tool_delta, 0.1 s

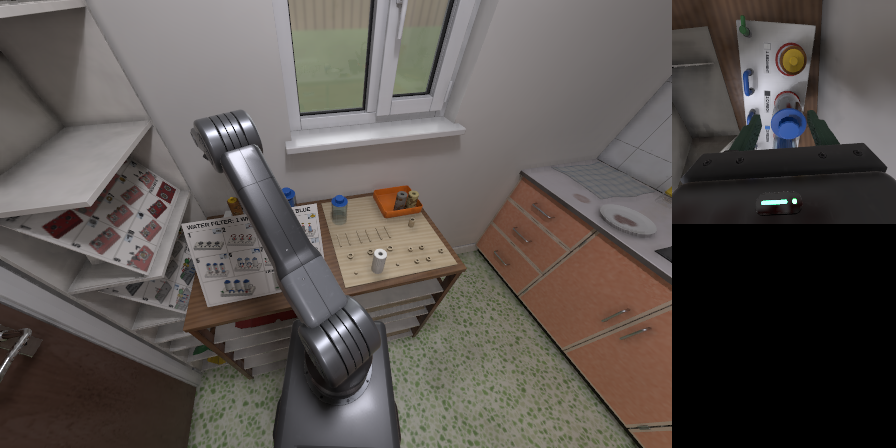R -360 560 746, 1 100 0, -23 0 97, 66. Base. Camera 777, 0 72 69, 100 0 0

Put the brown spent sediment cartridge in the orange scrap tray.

R547514508500501500500 B500500500
